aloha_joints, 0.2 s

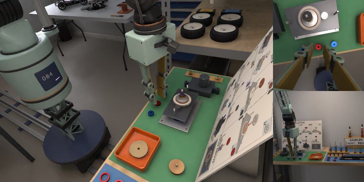R joints -3 43 109 0 27 -158, 763 32 52, 0 0 -100, -32 -95 0, 33. Torso joints 167. Camera 998 -371 475, -48 60 -65, 84 51 -15
[-0.045, 0.753, 1.910, -0.004, 0.477, -2.764, 0.19, 0.167]

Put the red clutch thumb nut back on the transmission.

[-0.045, 0.773, 1.913, -0.004, 0.453, -2.763, 0.19, 0.167]
